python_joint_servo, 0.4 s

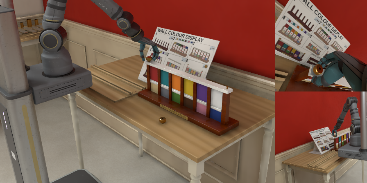R joints 41 9 6 126 27 10 -36, 418 -216 968, -2 0 -100, 91 -42 -1, 36, tips 12 15 105, 20 64 106, 5 64 106. Torso joints 579. Base. Camera -530 -1346 1461, 56 72 -41, 78 -63 -5
arm.servo_j([0.715, 0.155, 0.108, 2.201, 0.474, 0.180, -0.625])
arm.gripper.move(0.036)
arm.move_thumb(0.012, 0.015, 0.105)
arm.move_index(0.020, 0.064, 0.106)
arm.move_middle(0.005, 0.064, 0.106)
torso.move(0.579)
base.move(0.000, 0.000, 0.000)

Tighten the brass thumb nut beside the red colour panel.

arm.servo_j([1.078, 0.264, 0.365, 2.076, 0.819, 0.488, -1.475])
arm.move_thumb(0.012, 0.015, 0.104)
arm.move_middle(0.005, 0.063, 0.106)
